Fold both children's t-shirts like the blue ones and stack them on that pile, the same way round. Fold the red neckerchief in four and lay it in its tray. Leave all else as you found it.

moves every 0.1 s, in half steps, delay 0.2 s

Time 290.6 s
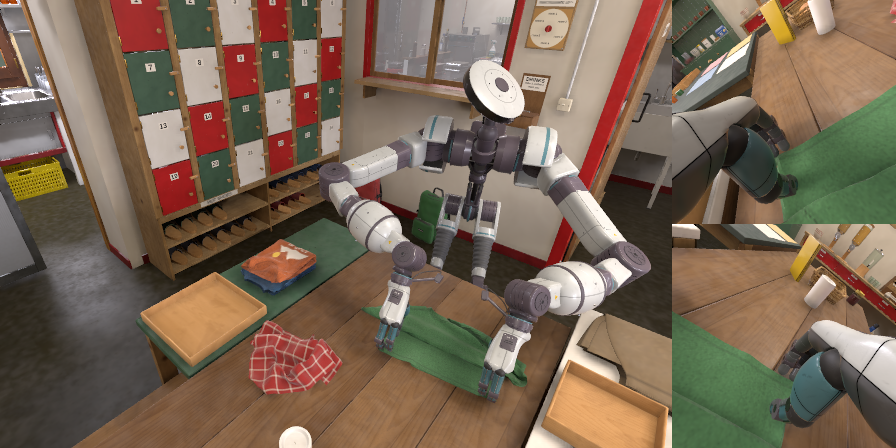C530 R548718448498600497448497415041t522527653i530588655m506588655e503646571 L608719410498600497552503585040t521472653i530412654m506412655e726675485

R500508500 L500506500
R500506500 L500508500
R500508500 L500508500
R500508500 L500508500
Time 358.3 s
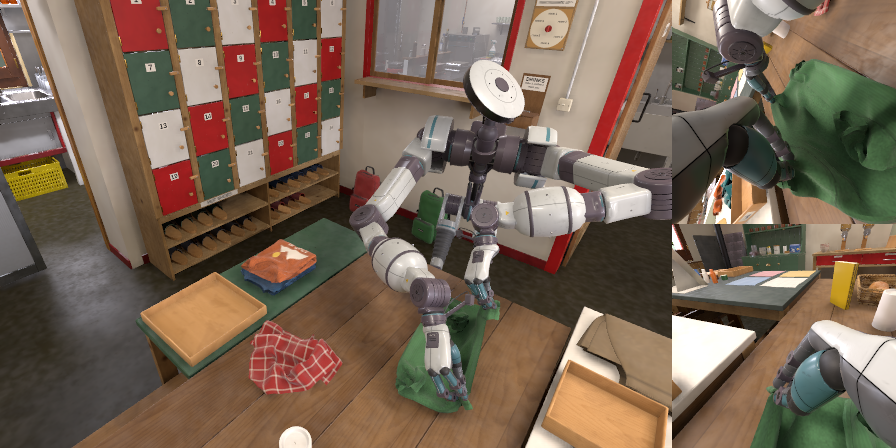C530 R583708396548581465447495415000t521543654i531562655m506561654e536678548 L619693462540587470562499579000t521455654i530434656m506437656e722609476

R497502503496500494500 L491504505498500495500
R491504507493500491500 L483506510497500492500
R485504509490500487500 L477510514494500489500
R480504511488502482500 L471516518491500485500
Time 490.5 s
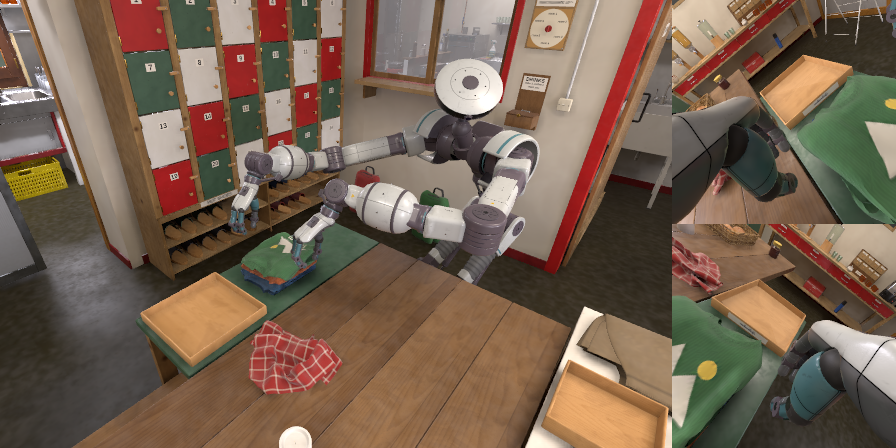C530 R419691559500600499446499416035t522530653i530586655m506586654e501662670 L481691509500600500578500562035t521470653i530414654m506414654e607638474

R493508495 L496508494
hold
hold
R500500500500500500500
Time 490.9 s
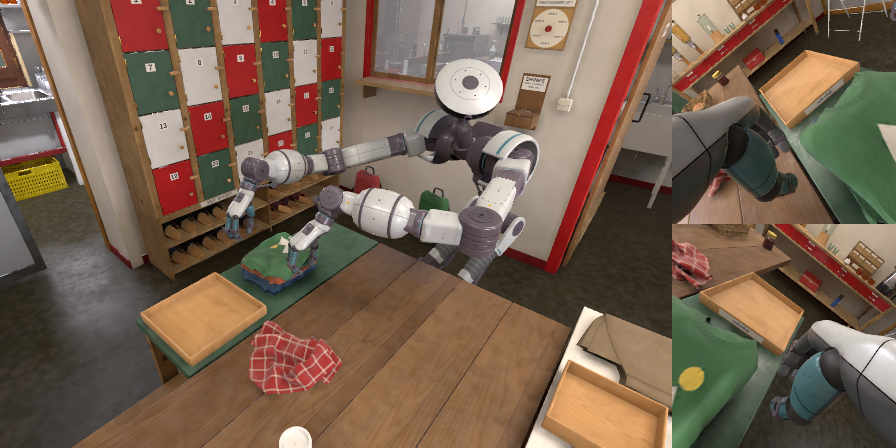C530 R416694556500600500443500418035t522530653i530586655m506586654e501662664 L478694506500600500577500563035t521470653i530415654m506414654e605640475

R498502499
R498504499 L498504499500498500500
R501506498 L498506499
R503510499500502500500 L497508501500498500500
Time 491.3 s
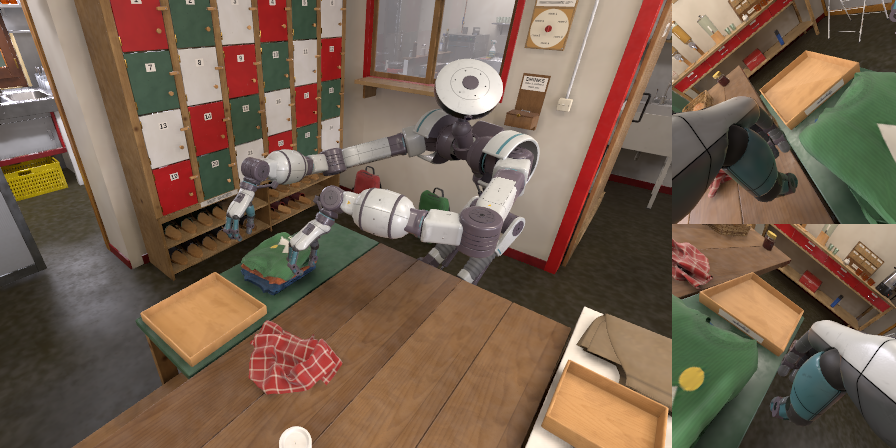C530 R416694556500600500443500418035t522530653i530586655m506586654e501662664 L478694506500600500577500563035t521470653i530415654m506414654e605640475

R503510499 L497508501500496500500
R503512499500502500500 L497510501
R503510499500502500500 L498510499500498500500e495496502
R503512499500502500500e500500504 L497510501500496500500
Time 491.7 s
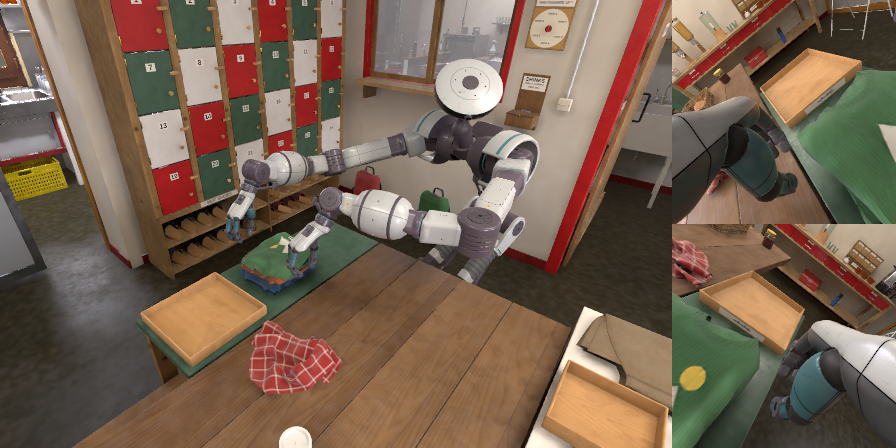C530 R416696556500600500442500418035t522530653i530586655m506586654e501663664 L478696506500600500576500565035t521470653i530415654m506414654e604641476

R503510499500502500500 L497508501
R503510497500502500500 L497510503500496500500
R506512496500504500500 L496510500
R506512496 L495510502498498499500
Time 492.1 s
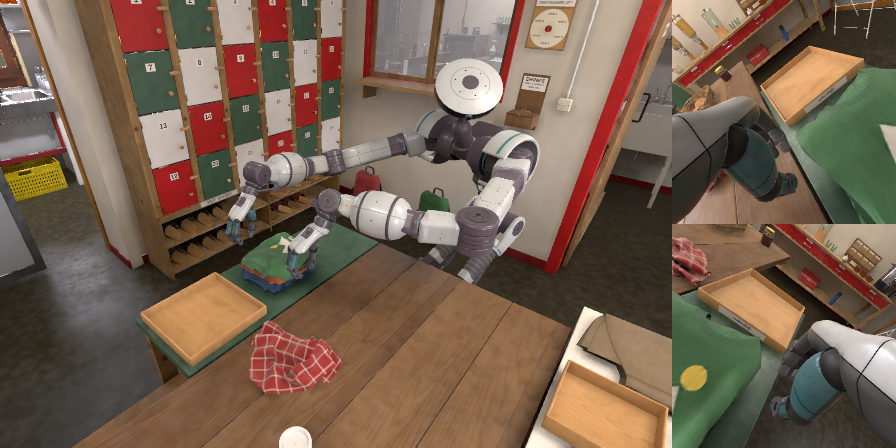C530 R417698556500600499441500419035t522530653i530586655m506586654e501664665 L477698506500600500575500567035t521470653i530415654m506414654e603641476

R506510496500502500500 L495508502498498499500
R506510496500502500500 L494508504500496500500
R506508496 L494506504
R506508496502502501500 L494506504
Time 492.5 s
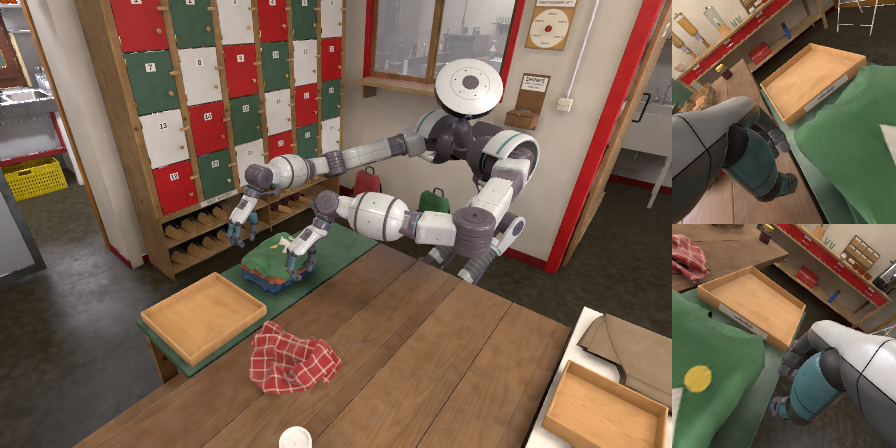C530 R418701555500600499439500420035t522530653i530586655m506586654e502665665 L476700507500600500573500568035t521470653i530415654m506414654e602642478

R507506494 L493504506
R507506494500502500500 L492504508
R507506494 L492506508
R507504494 L492506508
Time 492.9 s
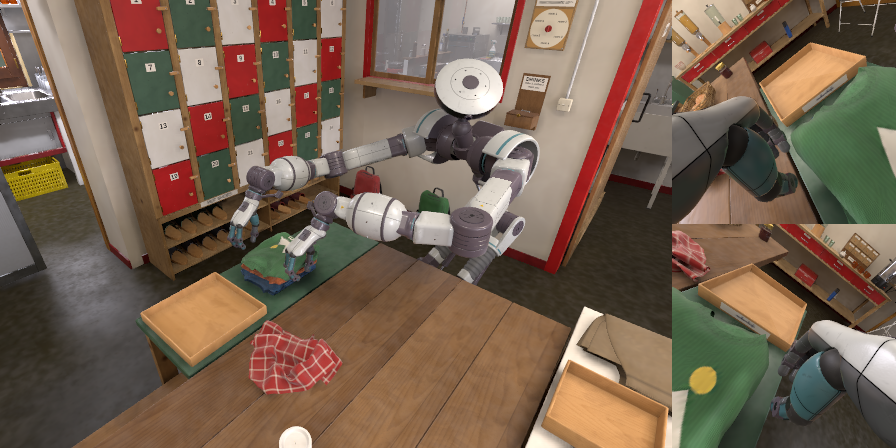C530 R419702554500600500438500421035t522530653i530586655m506586654e502666665 L475701508500600500572500569035t521470653i530415654m506414654e600643479

R508504492 L492504508
R509504493 L492502508
R509504493 L493502506
R508504492 L493504506
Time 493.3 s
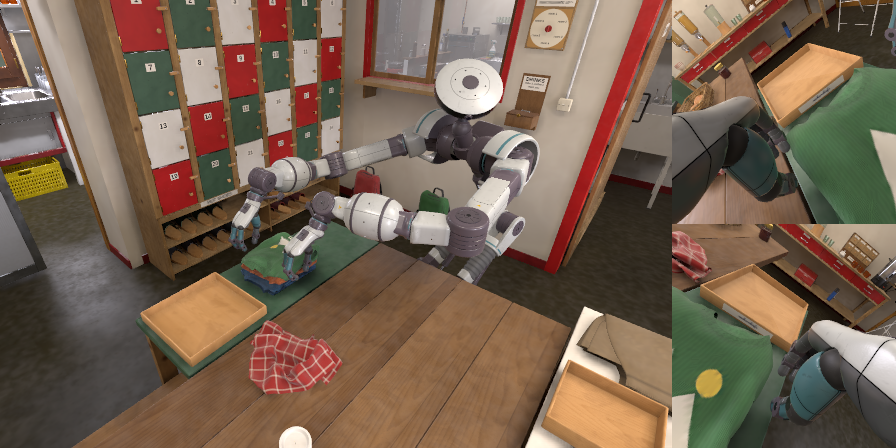C530 R421703552500600500438500421035t522530653i530586655m506586654e502667665 L473702509500600500572500569035t521470653i530415654m506414654e599643480

R508504492 L491504507
R509504493 L491504507
R509504493 L492502508
R509502493 L492502508
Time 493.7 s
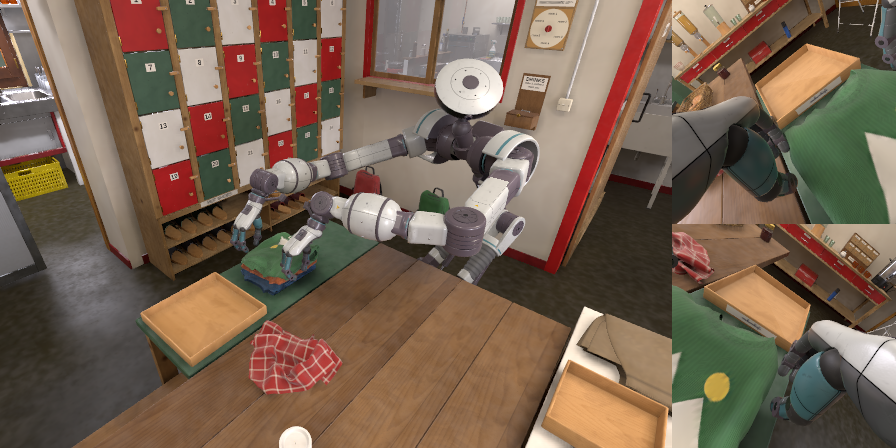C530 R423704551500600500438500422035t522530653i530586655m506586654e502668664 L472703510500600500572500569035t521470653i530415654m506414654e597644481

R508502492 L492502508
R508502492 L493502506
R509504493 L491502507
R509502493 L491502507
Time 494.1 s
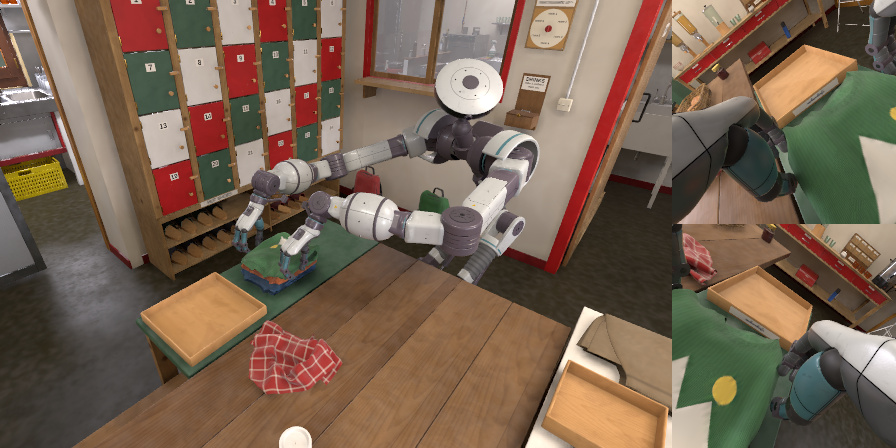C530 R425705549500600500438500421035t522530653i530586655m506586654e503669664 L470703512500600500572500569035t521470653i530415654m506414654e595644483

R507502494 L493502506
L497502503
hold
hold
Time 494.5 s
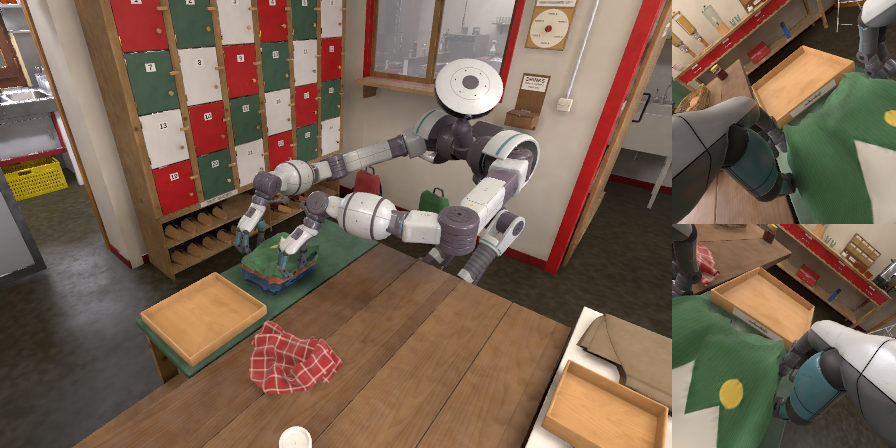C530 R426705548500600500438500422035t522530653i530586655m506586654e503669664 L468704513500600500572500569035t521470653i530415654m506414654e594645484

hold
R500500500 Li500499500
hold
R497500501 L503500499
R491500505 L506500496
R483498514 L514500488
R472498525 L523498482e524494480
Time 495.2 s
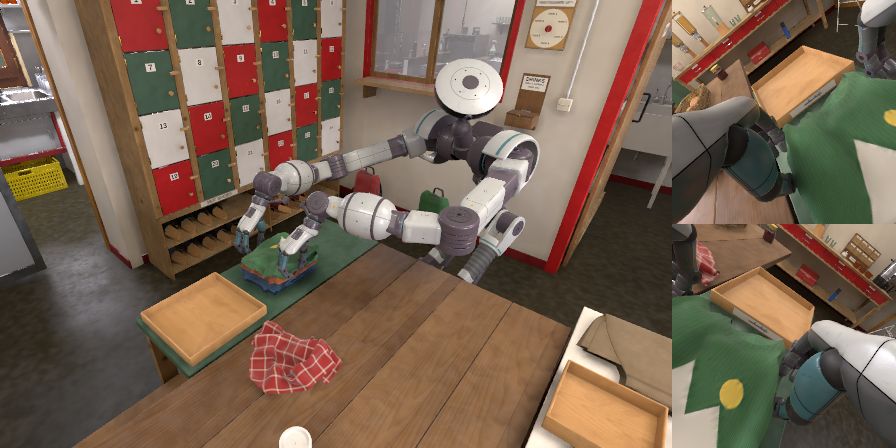C530 R426705548500600500438500421035t522530653i530586655m506586654e503669664 L469704513500600500572500569035t521470653i530414654m506414654e594645484

R468498528 L533496475e533492473
R474496524 L538494468e539494471
R484484517 L539490465e541492470
R493468510 L540480463500502500500
